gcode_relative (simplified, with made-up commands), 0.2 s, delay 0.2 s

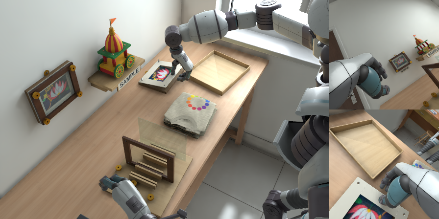R 769 -338 49, 41 3 -91, -90 -13 -41, 21, tips 20 34 154, 34 75 154, 9 75 154. L 530 473 247, 75 -16 -64, -63 13 -77, 24, tips 21 -35 153, 30 -80 155, 6 -80 155. Base. Camera 115 820 1112, 38 -60 -71, -85 -53 -1

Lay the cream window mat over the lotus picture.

T1 G91 G1 X4.0 Y2.4 Z12.3 A0.0 B0.0 C0.0 S6.8
T1 M100 (thumb) 0.5 3.5 -0.2
T2 G91 G1 X0.0 Y0.0 Z0.0 A0.0 B0.0 C0.0 S24.3
